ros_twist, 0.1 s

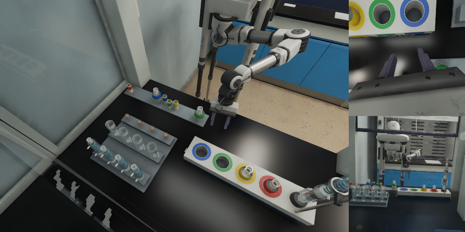R 704 196 163, 35 7 -94, 18 -98 -1, 52. Base. Camera 1169 265 862, -47 -32 -82, -51 86 -4

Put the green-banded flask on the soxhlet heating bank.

twist: {linear: {x: -0.134, y: -0.191, z: -0.012}, angular: {x: 0.03, y: -0.03, z: -0.13}}
gripper: {position: 0.052}
cmd_vel: {linear: {x: 0.000, y: 0.000}, angular: {z: 0.00}}
